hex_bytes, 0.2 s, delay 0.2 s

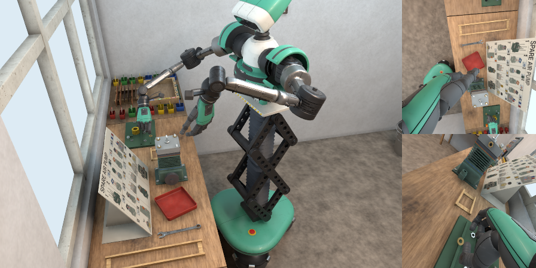R -318 1006 1526, 1 100 -1, 14 -1 -99, 15, tips 17 26 106, 17 68 107, 6 44 74, -10 41 66, -22 39 60. L -77 606 1010, -64 42 65, -24 -91 34, 10, tips 69 -88 87, 29 -109 120, 5 -116 127, -18 -110 121, -41 -93 104. Base. Camera 1057, -2 56 83, 100 4 0

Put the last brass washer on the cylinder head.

7FF8027FD8047FC7F7D8C800800800800800800800800800800800800800800800800800800800800800E63800800800800800800800800800800800800800800800800800800
